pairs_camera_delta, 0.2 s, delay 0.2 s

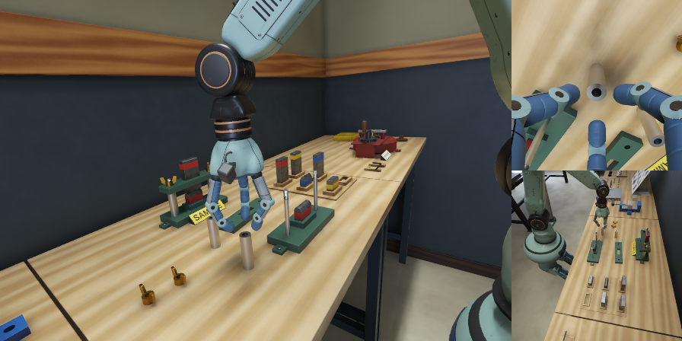R -22 89 457, 9 96 28, -82 -8 56, 36, tips 0 -26 147, 23 13 146, -22 13 147. Base. Camera 1160, -9 -96 -28

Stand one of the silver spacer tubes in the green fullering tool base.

position x=+4 y=+43 z=+11 rotation rx=-0.5 ry=-0.1 rz=+0.4 grip=-13 thumb thumb_x=+0 thumb_y=+9 thumb_z=+0 index index_x=-7 index_y=-3 index_z=+0 middle middle_x=+7 middle_y=-5 middle_z=+0 | base forward=+0 left=+0 turn_left=+0.0
